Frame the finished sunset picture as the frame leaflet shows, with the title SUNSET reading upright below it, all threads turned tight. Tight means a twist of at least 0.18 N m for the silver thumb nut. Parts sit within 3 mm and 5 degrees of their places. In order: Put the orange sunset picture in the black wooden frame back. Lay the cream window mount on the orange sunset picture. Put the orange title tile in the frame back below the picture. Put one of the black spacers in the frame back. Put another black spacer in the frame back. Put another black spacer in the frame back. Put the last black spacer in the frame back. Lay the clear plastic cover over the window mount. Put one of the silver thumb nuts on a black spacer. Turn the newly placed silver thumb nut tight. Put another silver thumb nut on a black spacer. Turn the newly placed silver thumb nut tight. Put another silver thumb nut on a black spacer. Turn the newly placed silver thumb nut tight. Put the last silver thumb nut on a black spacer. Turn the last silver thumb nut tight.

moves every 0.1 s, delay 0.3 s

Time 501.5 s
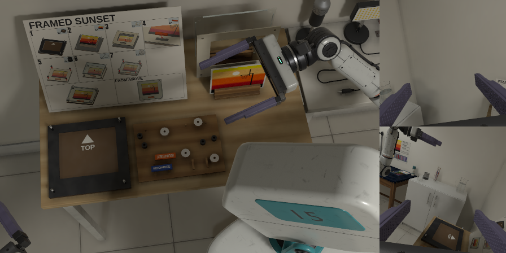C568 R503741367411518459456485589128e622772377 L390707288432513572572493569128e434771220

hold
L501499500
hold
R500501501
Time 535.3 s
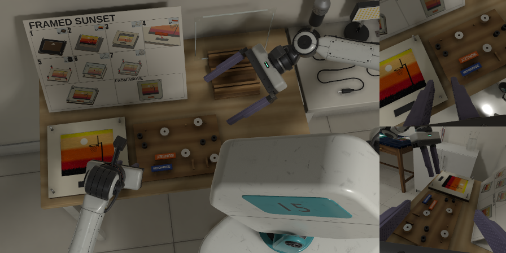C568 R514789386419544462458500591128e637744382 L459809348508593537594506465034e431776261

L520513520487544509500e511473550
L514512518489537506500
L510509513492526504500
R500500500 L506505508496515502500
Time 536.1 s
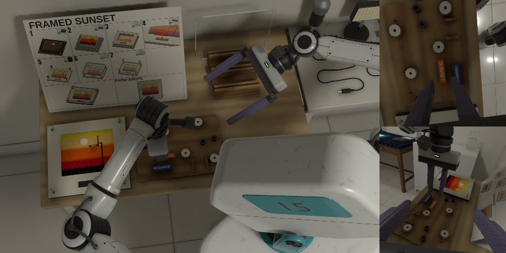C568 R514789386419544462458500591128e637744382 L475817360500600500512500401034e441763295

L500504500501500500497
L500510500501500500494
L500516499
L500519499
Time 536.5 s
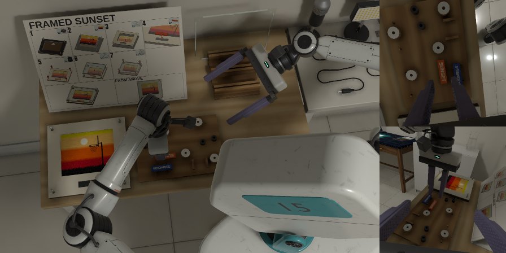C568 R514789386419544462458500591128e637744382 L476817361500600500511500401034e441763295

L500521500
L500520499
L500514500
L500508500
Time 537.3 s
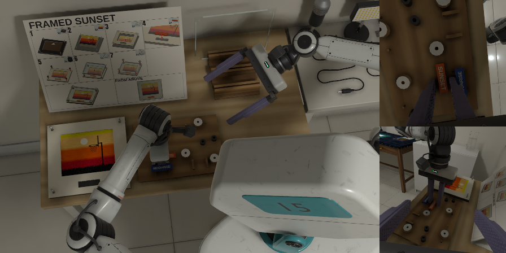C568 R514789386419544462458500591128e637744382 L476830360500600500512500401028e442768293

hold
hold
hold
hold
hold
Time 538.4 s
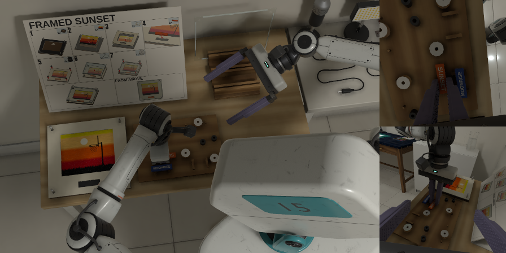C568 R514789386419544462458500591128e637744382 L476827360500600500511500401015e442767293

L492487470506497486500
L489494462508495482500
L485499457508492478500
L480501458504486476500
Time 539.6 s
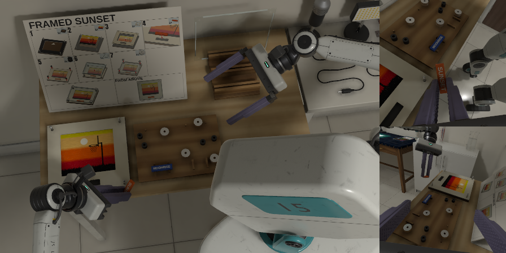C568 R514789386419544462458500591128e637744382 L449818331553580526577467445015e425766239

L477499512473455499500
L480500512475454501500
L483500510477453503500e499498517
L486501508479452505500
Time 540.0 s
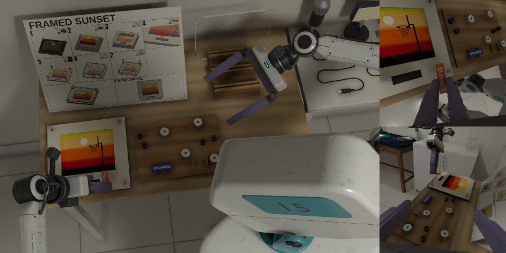C568 R514789386419544462458500591128e637744382 L438817336543587524586452520015e423763245

L488502507481451507500
L491503505482451509500
L493504504483454509500
L494508503486462508500
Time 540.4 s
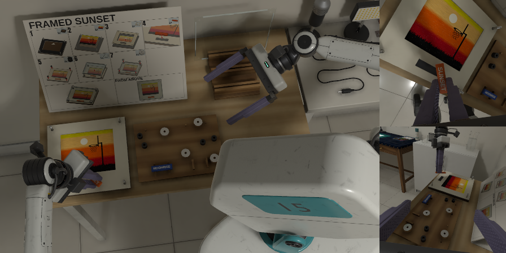C568 R514789386419544462458500591128e637744382 L431817339521596518549474583015e423762253

L496512502489471506500
L498515500493481504500
L499516500497490503500
L499513500499496501500
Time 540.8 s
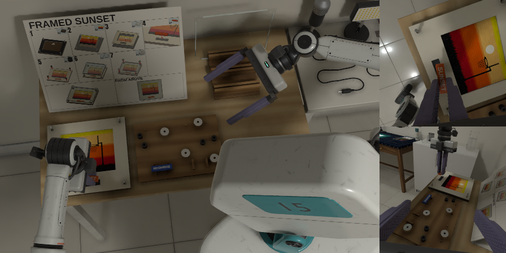C568 R514789386419544462458500591128e637744382 L429821341503600503496497600015e425762264

L500509500
hold
hold
L500500500
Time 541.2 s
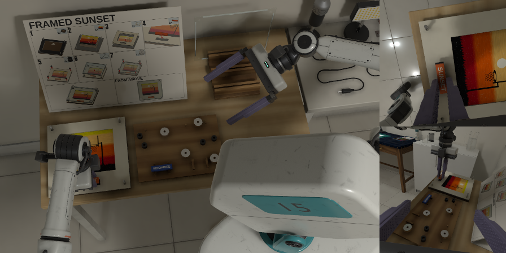C568 R514789386419544462458500591128e637744382 L428826341500600500486500599015e426764266

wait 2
L499501499496500501500
L499502498492500502500
L500503499493500503500
L500502500495500502500
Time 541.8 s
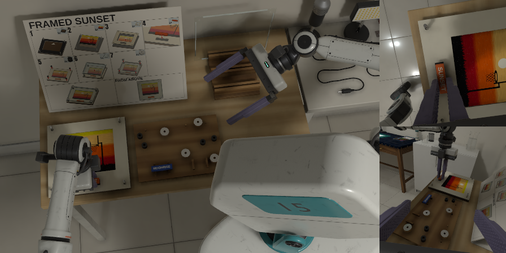C568 R514789386419544462458500591128e637744382 L428827341500600499487501599015e426764267

L500502500
L500501501
L501501502502500500500
L502501502503500500500
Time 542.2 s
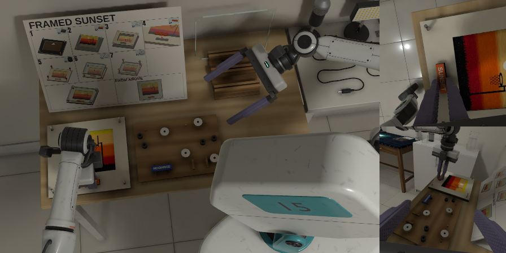C568 R514789386419544462458500591128e637744382 L428828340497599490486510599015e428764272

L501501500506500498500
L500501499508500497500
L499501499506500498500
hold
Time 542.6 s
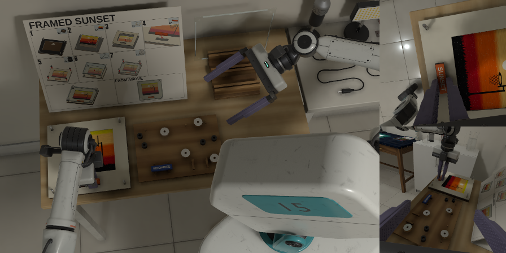C568 R514789386419544462458500591128e637744382 L428828341497600493487507599015e427765269

L500500501
hold
L500500500500500500513
hold
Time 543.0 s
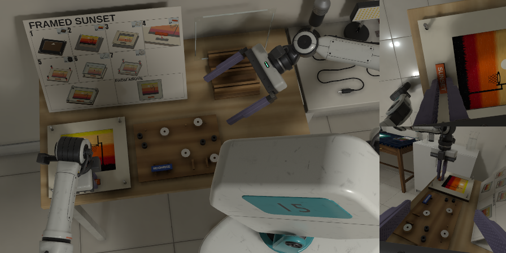C568 R514789386419544462458500591128e637744382 L428828341500600500487500599015e426765266

hold
hold
hold
hold
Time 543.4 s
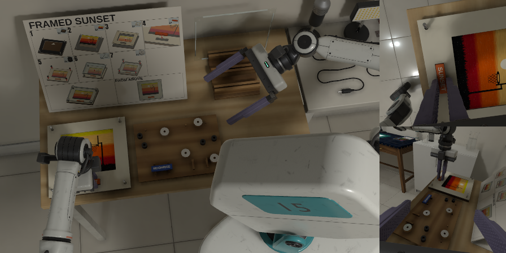C568 R514789386419544462458500591128e637744382 L428828341500600500487500599029e426765266

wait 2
L500496500
L500491500500501500500
L502486503502504500500
L505483507504509501500
L509482512508517502500
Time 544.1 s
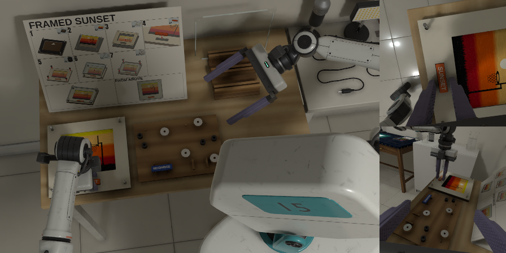C568 R514789386419544462458500591128e637744382 L428827341500600500487500599028e426765266

L513483518512525503503
L518488524515534504500
L523493528518541505500
L526497531520544508500
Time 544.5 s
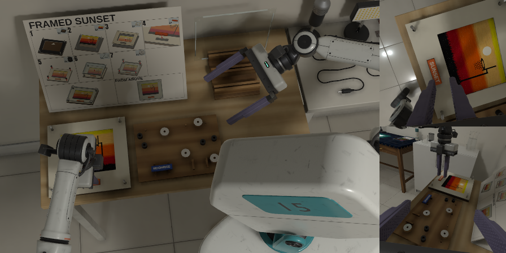C568 R514789386419544462458500591128e637744382 L432819346498599512512488599028e425763264

L527498532522545511500
L527498533523544514500
L527498532524543517500
L526498531524540519500
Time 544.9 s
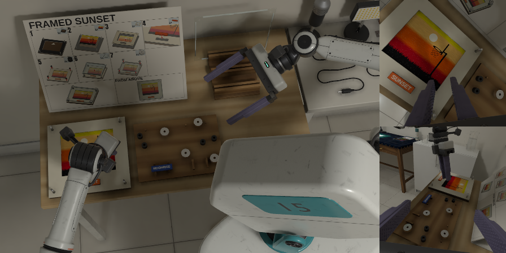C568 R514789386419544462458500591128e637744382 L443817359504592540570469565031e425764259

L525497528524536520500
L521497524521529518500
L517498518517523514500
L512499512511516509500
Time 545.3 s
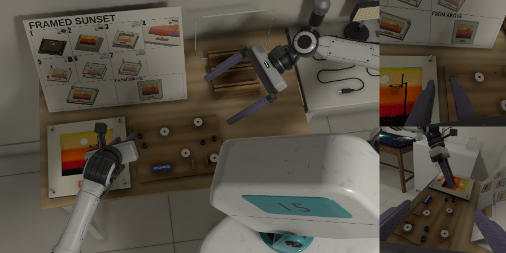C568 R514789386419544462458500591128e637744382 L454816372512575565598482502031e426768256

L506500507506509505500
L503500504503504502500
L501500501
L500500500500500500500
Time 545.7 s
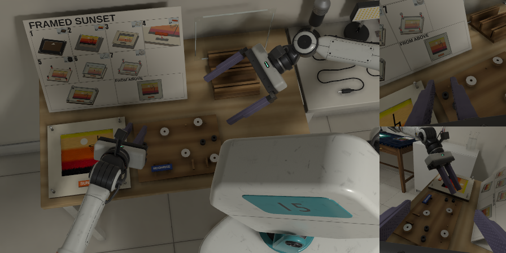C568 R514789386419544462458500591128e637744382 L460815378519565573597499476031e426769256

hold
L500501500
L500504500
L500509500500500500495
L500515500
L500519500
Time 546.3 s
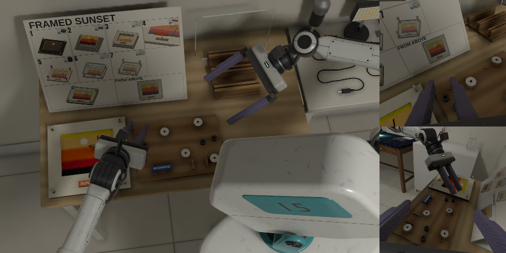C568 R514789386419544462458500591128e637744382 L460816378520565574597500474031e427769256

L500521500e503505501
L500520500
L500513500
L500508500
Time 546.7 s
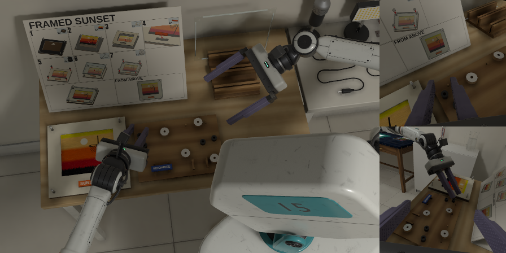C568 R514789386419544462458500591128e637744382 L460822378520565574597500474026e428772256

hold
hold
L500500500500500500486
hold
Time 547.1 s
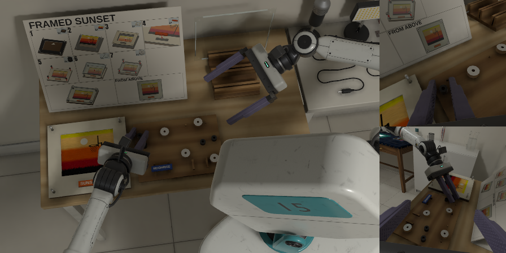C568 R514789386419544462458500591128e637744382 L460828378520564574597500474026e429773256

hold
hold
hold
hold
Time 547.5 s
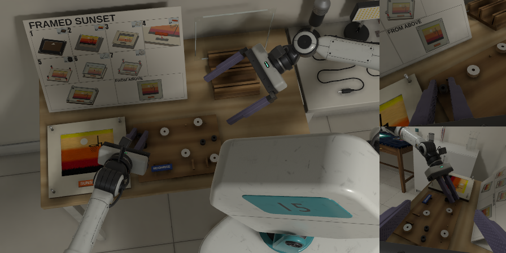C568 R514789386419544462458500591128e637744382 L460828378520564574597500474015e429773256

L500494500
L499488501
L494480504500497500500
L488475509500494500500
L477478516500490500500
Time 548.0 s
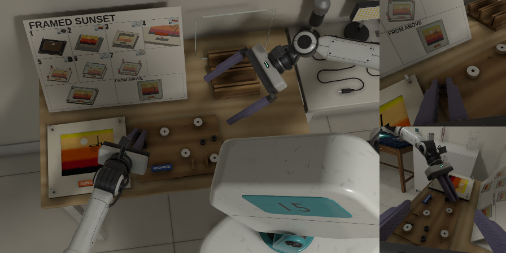C568 R514789386419544462458500591128e637744382 L460825378520565574597500474015e428772256

L471484521500487500500
L471494521500487500500
L476502517500489500500
L485506510500493500500
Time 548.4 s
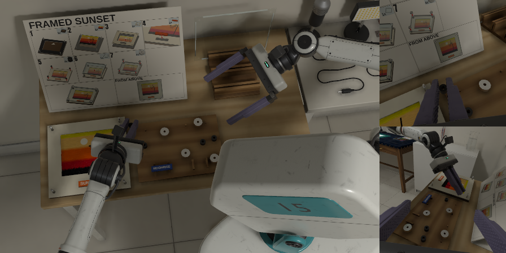C568 R514789386419544462458500591128e637744382 L451816385509565576599500488015e428771260

L494506504
L499504501501499501500
hold
hold
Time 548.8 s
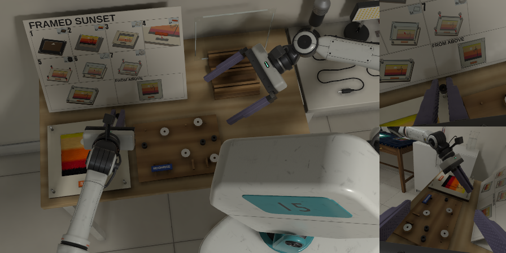C568 R514789386419544462458500591128e637744382 L444818390501565576600499499015e430773264

hold
hold
L500503499
L500505499
L499506500
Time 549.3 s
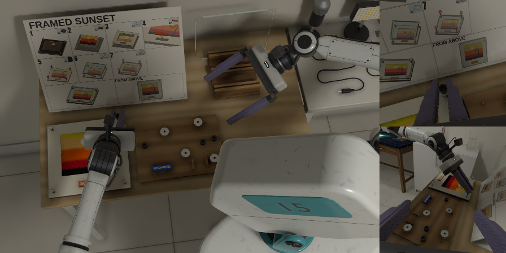C568 R514789386419544462458500591128e637744382 L444818390500564577600500499015e431774264

L500506501
L500507500e499499501
L500505500
L500505500
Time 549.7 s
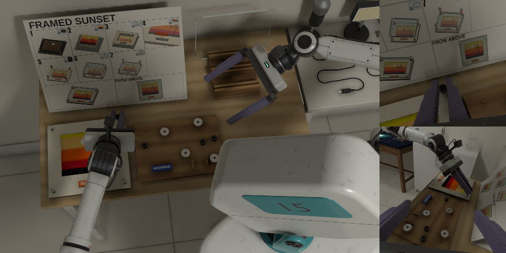C568 R514789386419544462458500591128e637744382 L444821390500564577600500499015e431774264

L501506500
L500507499
L500506500
L500506500
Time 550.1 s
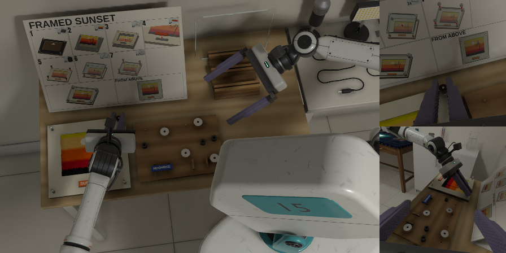C568 R514789386419544462458500591128e637744382 L444823390500564577600500499015e431775264

L500505500
hold
hold
hold
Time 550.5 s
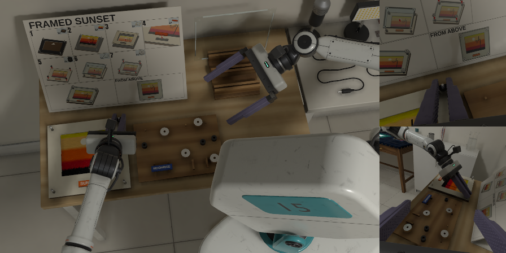C568 R514789386419544462458500591128e637744382 L444826390500564577600500499015e432776264

L500500500500500500509
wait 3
L500499500
hold
hold
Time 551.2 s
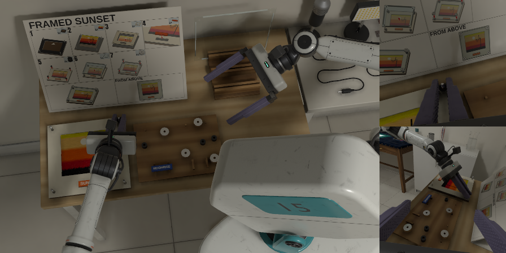C568 R514789386419544462458500591128e637744382 L444826390501564577600500499024e432776264

hold
L500496500
L501491499
L504487496500503500500
L509485492500507500503
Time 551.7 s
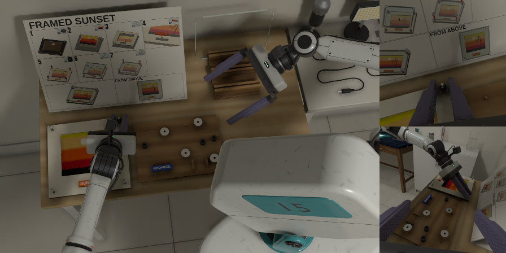C568 R514789386419544462458500591128e637744382 L444825390500564577600500499024e432775264

L515483486500513500500
L521484481500519500506
L527489476500524500500
L530495472499527499500
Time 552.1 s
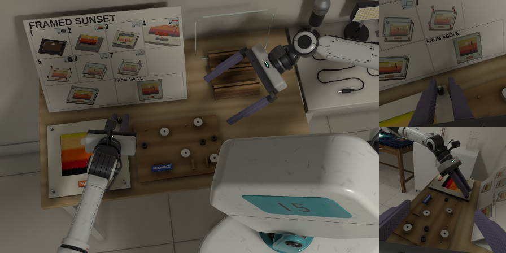C568 R514789386419544462458500591128e637744382 L448819386508564576599500489024e428771261

L528497474499525499500
L523498478500520499500
L516499485501514500500
L510500491500509500503
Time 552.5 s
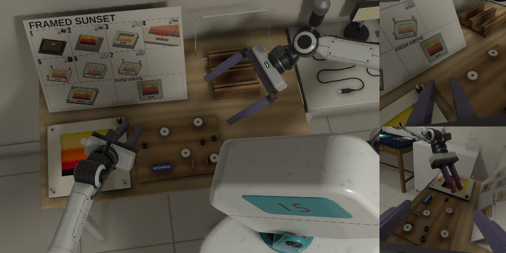C568 R514789386419544462458500591128e637745382 L460815375535565568589500455030e424764255

L505500496
L501500499500502499500
L500500500
L500500500500500500503
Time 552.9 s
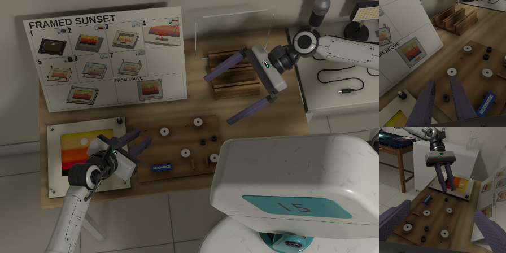C568 R514789386419544462458500591128e637744382 L465815370544564563582500442030e424764254

hold
hold
hold
L500505500500500500497
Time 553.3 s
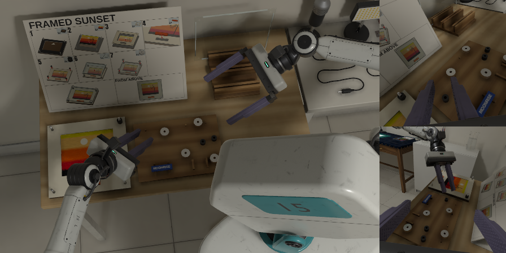C568 R514789386419544462458500591128e637744382 L465815370545564562581500442033e424764254

L500510500500500500493
L500516500
L499519500
L500521500
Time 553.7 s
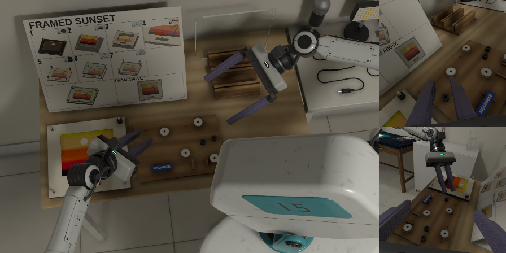C568 R514789386419544462458500591128e637744382 L465817370545564562581500442026e424765254

L500520500
L500514500
L499508500
hold
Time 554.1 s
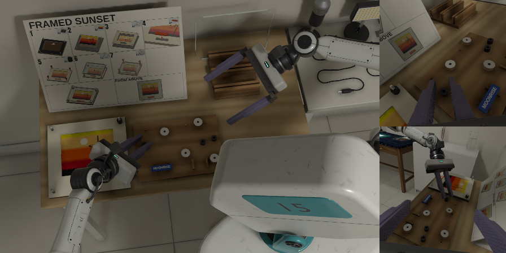C568 R514789386419544462458500591128e637744382 L465826370545564562581500441026e426769255

hold
L500500500500500500486
hold
hold
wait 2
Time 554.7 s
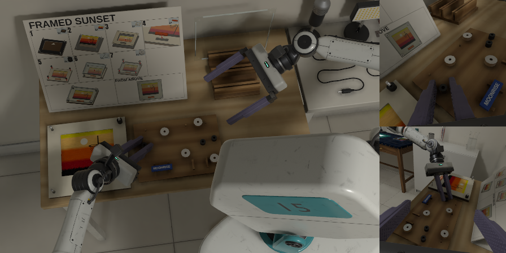C568 R514789386419544462458500591128e637744382 L464828370545564562581500441026e427770255

hold
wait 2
L500494500
L499488500500499500500
L493481502500497500500
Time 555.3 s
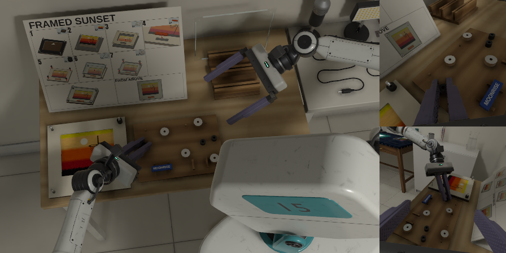C568 R514789386419544462458500591128e637744382 L464828370545564562581500441015e427770255

L485477503500495500500
L472479506500490500500
L460485508500485500500
L450492509500481500500
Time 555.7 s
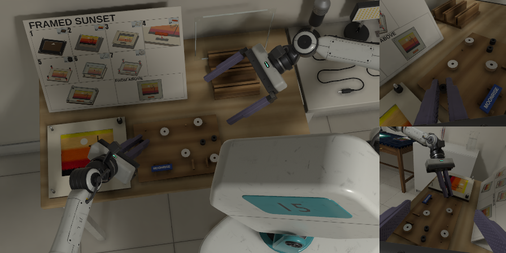C568 R514789386419544462458500591128e637744382 L461820371542564564584500445015e425767254

L443496511500478500500
L441498511500478500500
L440498510500478500500
L440498509500477500500e498495505
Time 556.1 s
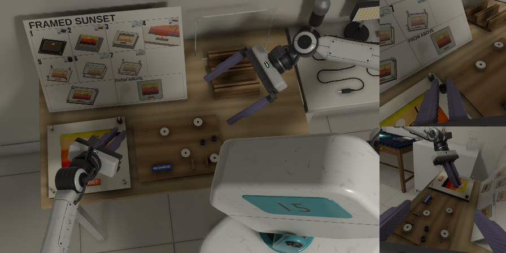C568 R514789386419544462458500591128e637744382 L441816375524564573595500469015e423763251

L441498509500477501500
L443499509500479501500
L447501508500480500500
L457504506500483500500
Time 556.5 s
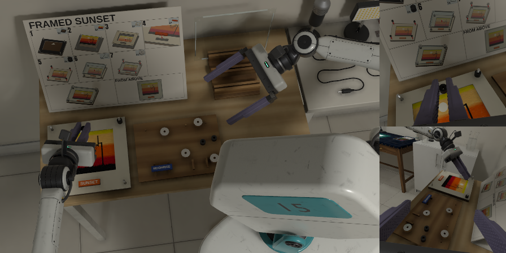C568 R514789386419544462458500591128e637745382 L415815379498564577600500502015e423761254

L470507504500488501500
L483508502500493501500
L493507501
hold
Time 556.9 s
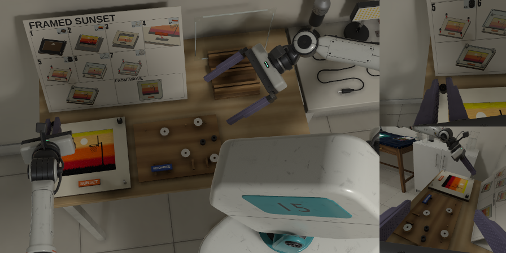C568 R514789386419544462458500591128e637745382 L396817382480564574596500526015e424763259

L501502500
L501501500
hold
hold
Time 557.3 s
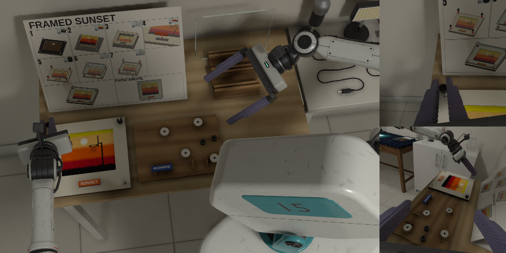C568 R514789386419544462458500591128e637745382 L394819383478564574596500529015e425764260

L500502500
L500504500
L500506500
L500506501
L500507500
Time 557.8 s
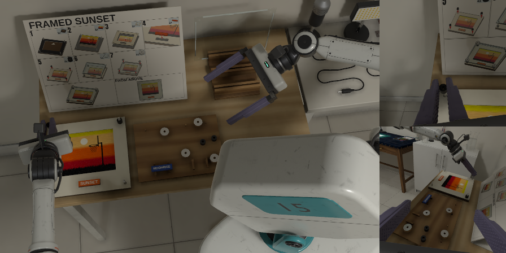C568 R514789386419544462458500591128e637745382 L394819383478564574596500529015e425764260

L500506500
L500506499
L500506500
L500507500
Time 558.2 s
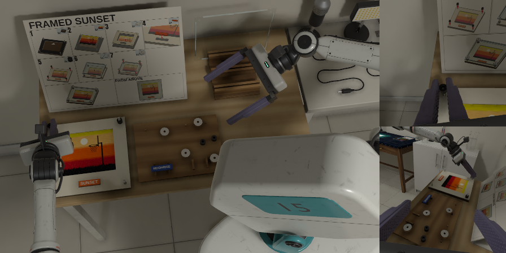C568 R514789386419544462458500591128e637745382 L394822383478564574596500529015e425765261

L500509500
L500505500
L500504500
L500503500
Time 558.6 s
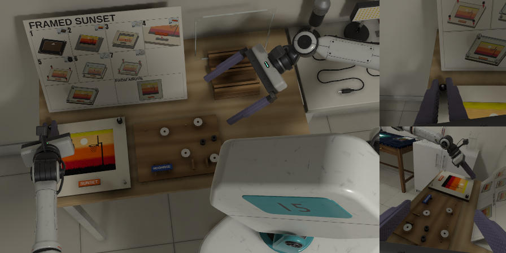C568 R514789386419544462458500591128e637745382 L394825383478564574596500529015e426767261

hold
hold
L500500500500500500509
hold
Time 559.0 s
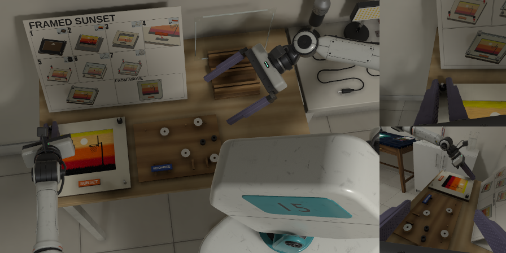C568 R514789386419544462458500591128e637745382 L394826383478564574596500529015e426767262

hold
L500499500
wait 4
L500495500
L501490499
L507484499500502500500
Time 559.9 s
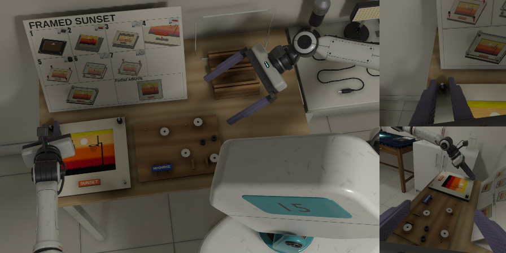C568 R514789386419544462458500591128e637745382 L394826383478564574596500529024e426767262

L516482500500504500500
L528482499501507500500
L539486498501511499503
L549493497501514499500e497496488
